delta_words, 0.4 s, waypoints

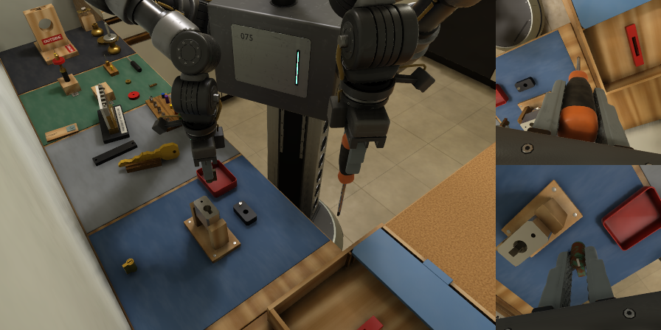R -120 629 591, 0 100 0, -17 0 99, 16. L 147 439 431, 0 100 0, 0 0 -100, 29. Base. Camera 1689, -3 72 69, 100 4 0

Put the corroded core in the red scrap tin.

R right 1 down 8 away 41 ccw 50 close 16 L up 1 tipaway 0 close 29 B500500500
